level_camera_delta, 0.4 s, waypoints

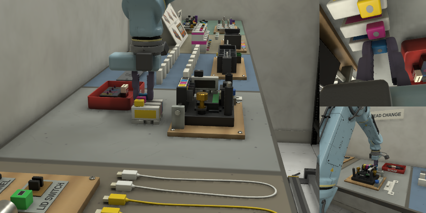R -28 243 961, 0 100 0, -99 0 14, 18. Base. Camera 1141, 0 27 96, 100 1 0

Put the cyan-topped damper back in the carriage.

R511397498500500500482 B500500500
